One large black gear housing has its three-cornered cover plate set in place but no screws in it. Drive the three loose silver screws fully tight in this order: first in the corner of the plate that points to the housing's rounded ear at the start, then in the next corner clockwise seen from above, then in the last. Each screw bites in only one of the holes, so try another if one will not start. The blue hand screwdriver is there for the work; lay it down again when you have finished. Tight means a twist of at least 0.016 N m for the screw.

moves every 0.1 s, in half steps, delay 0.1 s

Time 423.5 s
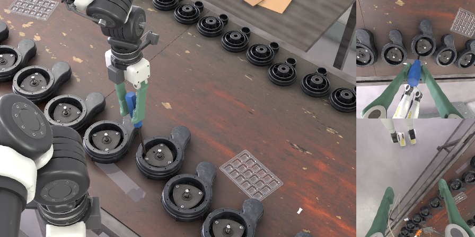C550 R469708354500600500489500599124e462626282 L483763475505599487570487430023e411652478

L500502500
L502504500
L504506500
L504506500
L502508500
L500508500
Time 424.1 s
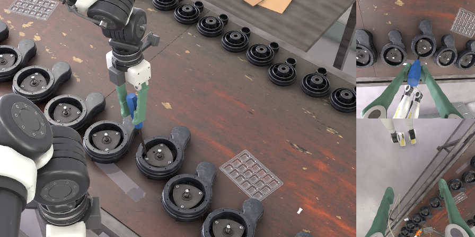C550 R468708354500600500489500599124e462626282 L483764475505599487570487430023e412652478

hold
L500502502
hold
hold
L500506500502504500500
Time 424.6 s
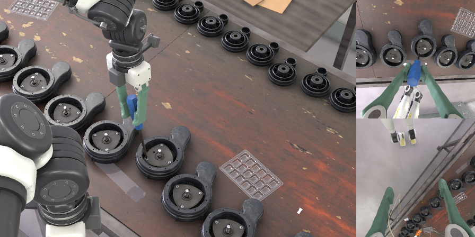C550 R468708354500600500489500599124e462626282 L483765475505599486570487430023e412653478

L500510502502514498500
L500512508504536496500
L501512512504552494500
L502508508504538496500
hold
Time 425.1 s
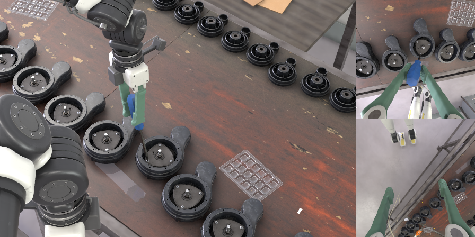C550 R468708354500600500489500599124e462626282 L484766477506599487547486413023e413651477

hold
hold
L500500502
L500496502
L500490502
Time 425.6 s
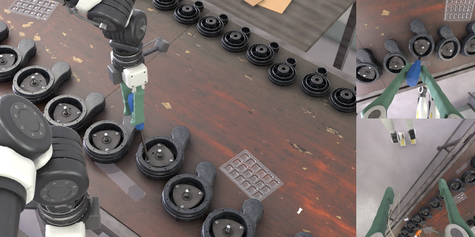C550 R468708354500600500489500599124e462626282 L484766477506599487545486412022e414651477

L500488500500494500500
L495492490498462504500
L491496482496428508500
L493496478495414510500
L499496478495410510500
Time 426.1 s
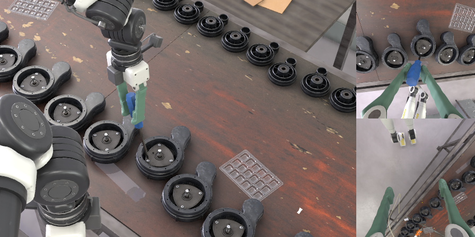C550 R468708354500600500489500599124e462626282 L482764474506599488575488435022e410652479

L501498478495410510500
L505498478495410510500e498520508
L507498480493410510500
L511498483493410510500
L513498485495410510500
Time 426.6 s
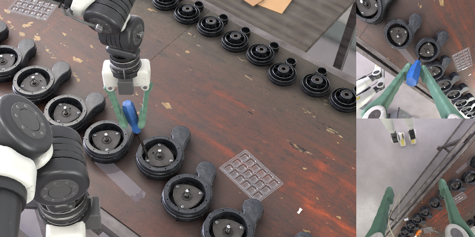C550 R468708354500600500489500599124e462626282 L483763469507599488600494506022e410656481

L515496487494416508500
L510496491496448504500
L504498498498482502500
hold
hold
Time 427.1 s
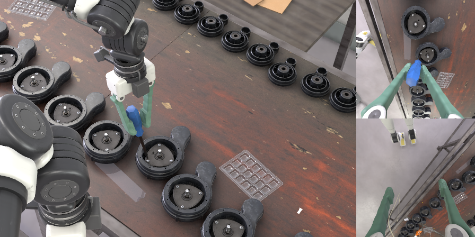C550 R468708354500600500489500599124e462626282 L486762466508599488580501560022e411658481

L500504500
L500508500
L500510500
L500508500
L500506500
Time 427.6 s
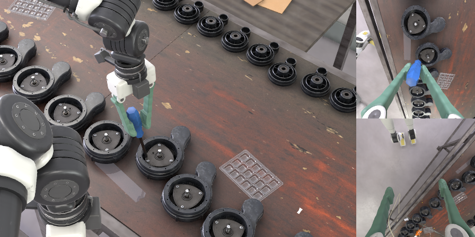C550 R468708354500600500489500599124e462626282 L486764466508599488580501560022e412658481

hold
hold
L500510502500506500500
L498512502502516498500
L492514504504536496500
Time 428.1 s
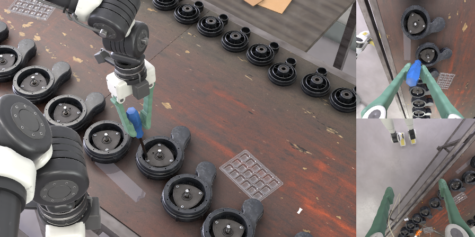C550 R468708354500600500489500599124e462626282 L486764466508599488581501559022e412658480

L490514509504552494500
L492514508502538496500
hold
hold
hold
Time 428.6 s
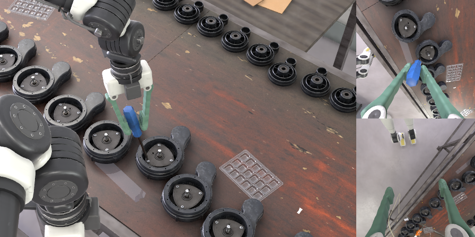C550 R468708354500600500489500599124e462626282 L484764467508599488594496533022e410657481

L498512506502524498500e500508502
L495514510504544496500
L494514508502532498500
L498512504
hold
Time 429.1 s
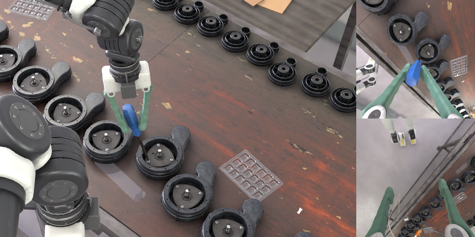C550 R468708354500600500489500599124e462626282 L483765468508599488599493513022e409657481

hold
L497512510504538496500
L493514516506570492500
L493512512504552496500
hold
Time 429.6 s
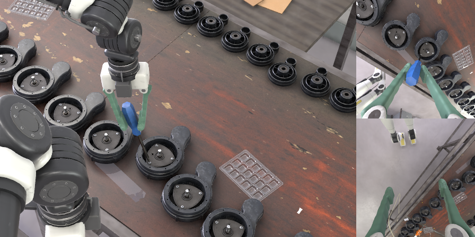C550 R468708354500600500489500599124e462626282 L483765470509599488598489482022e408656481

L498508502502504502500
hold
L498508502
L498508504500506502500
L497510510504538498500
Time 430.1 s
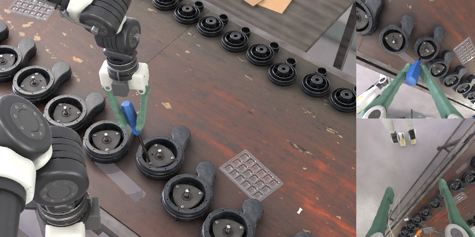C550 R468708354500600500489500599124e462626282 L483765470509599488597488477022e408656481

L497510516508566496500
L497510514506548498500
L496508506502518502500
hold
hold
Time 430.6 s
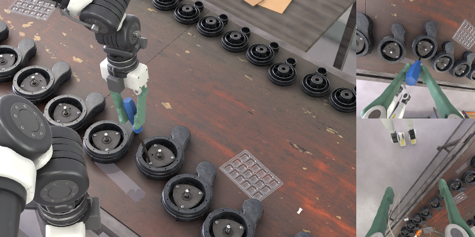C550 R468708354500600500489500599124e462626282 L483766473509599488583486446022e408655481

L499508510504538498500
L501510518508570494500
L501508514506552498500
hold
hold
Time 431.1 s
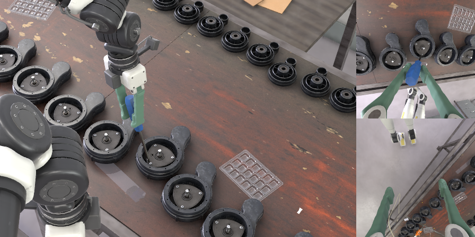C550 R468708354500600500489500599124e462626282 L483766475508599487561485422023e410653479

L498502500502500500500
hold
hold
L500498502
L500492502
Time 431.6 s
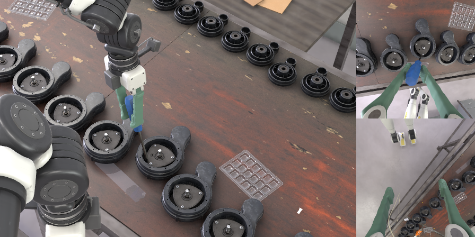C550 R468708354500600500489500599124e462626282 L482767475508599488560485421022e410653479

L502488500
L500488498500494500500
L495492490498462504500e487512511
L491496482494428506500e481518515
L491498478492414508500e483516513
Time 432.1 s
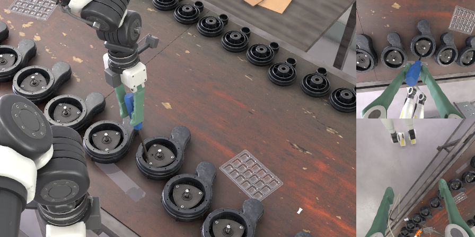C550 R468708354500600500489500599124e462626282 L482764474508599489569486429023e409653480

L497498476492412508500
L499498476494414508500
L505496478494414508500
L507496478492414508500
L509498479492412506500
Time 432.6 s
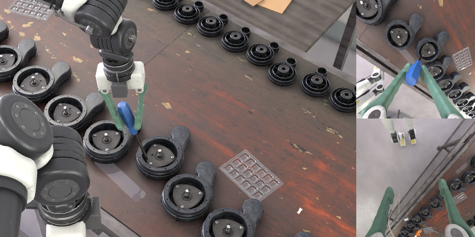C550 R468708354500600500489500599124e462626282 L481764468510599490599491505023e406656482

L511498483490410507500
L515498485490412507500
L511498489494442504500
L504498496498478502500
hold
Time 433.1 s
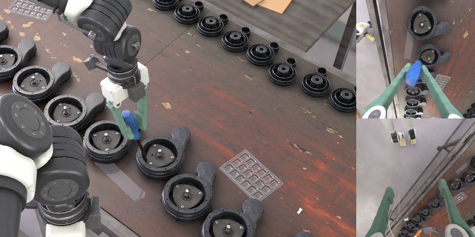C550 R468708354500600500489500599124e462626282 L484763464511599491569499572023e408658482

hold
L508498504492464500500e492518508
L514496507482430501500e485526513
L517498509478418503500e487522511
L517496509480418503500e488520509
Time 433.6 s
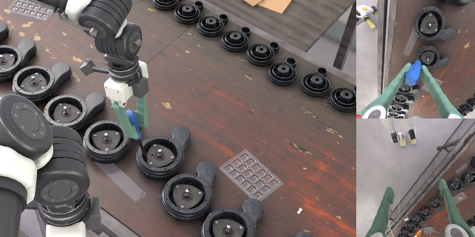C550 R468708354500600500489500599124e462626282 L487763465514598487539507592023e406662484

L517496509482418505500e488518509
L515498509482416505500
L515500509484416507500
L515500509486418509500
L515502509488418509500
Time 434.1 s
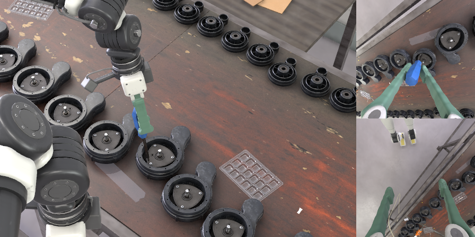C550 R468708354500600500489500599124e462626282 L491762467520597485461522590023e405666485

L513502509490422509500
L506500506494452504500
L500500500498484502500
hold
L500500500
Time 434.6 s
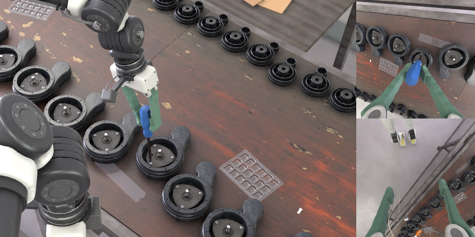C550 R468708354500600500489500599124e462626282 L493762469522597488425524562023e406666485

hold
L502502500
L502504498
L500506498
L500508500
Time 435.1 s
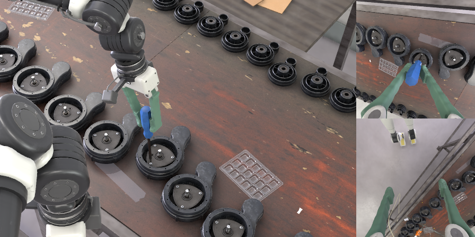C550 R468708354500600500489500599124e462626282 L493763468521597488425524562023e406666485

hold
hold
L500500500
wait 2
L500504500500508500500
L502508500500520500500
L502508498502546498500
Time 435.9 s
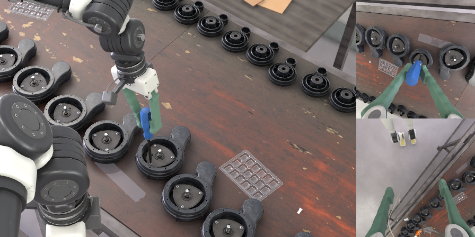C550 R468708354500600500489500599124e462626282 L493764468521597487428524565022e407666484

L502508496502568496500e518500493
L500508498502552498500
hold
hold
L502508498498502498500
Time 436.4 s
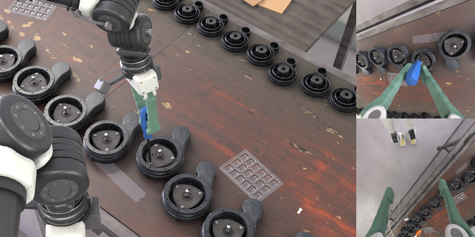C550 R468708354500600500489500599124e462626282 L493764468516597482456523587022e410665483

hold
hold
hold
L496508504500520498500
L492508506500538498500
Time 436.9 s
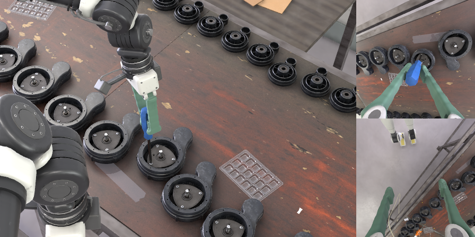C550 R468708354500600500489500599124e462626282 L494764468516597481459524588022e411665483

L492508508500544498500
L495508510500546500500
L497508510500548500500
L499508510500546500500
L498508504502538498500
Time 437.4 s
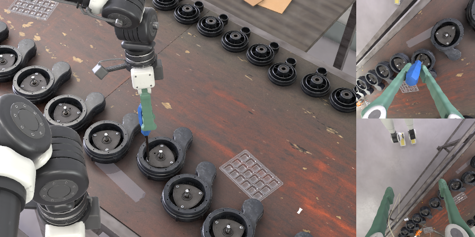C550 R468708354500600500489500599124e462626282 L492764471507597476499524597022e418662479

L500508500502530498500
L500508498500518498500
hold
hold
hold
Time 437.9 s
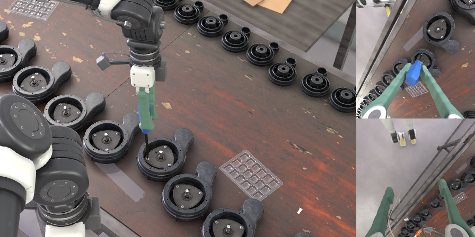C550 R468708354500600500489500599124e462626282 L492764471504597477517522596022e420660477

L498494500
L500478500
L500456498
L498444500500506500500
L499456514512540493500
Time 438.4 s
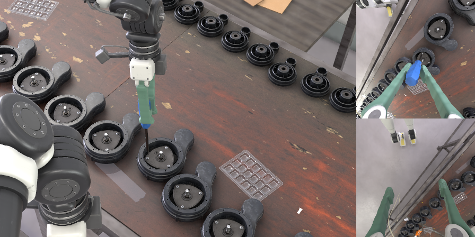C550 R469708355500600500489500599124e462626282 L492758471504597476518523596022e418658477

L500478530523576485500
L502490536527592485500
L502494538527596489500e505470484
L502496544530596492500
L504500546532596496500
